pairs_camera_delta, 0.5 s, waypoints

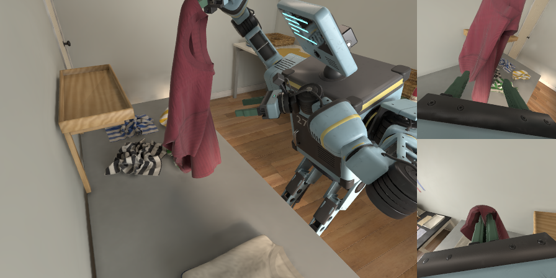R -51 -387 738, -55 66 -51, -82 -31 48, 3. L 113 -103 812, -87 5 48, 39 -53 76, 71. Base. Camera 1611, 0 -83 -56

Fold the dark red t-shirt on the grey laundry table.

R: position x=+0 y=+0 z=+0 rotation rx=-0.1 ry=+0.0 rz=+0.1 grip=-2 | L: position x=-32 y=-15 z=+30 rotation rx=-0.3 ry=-11.5 rz=-6.8 grip=-21 | base forward=+0 left=+0 turn_left=+0.0
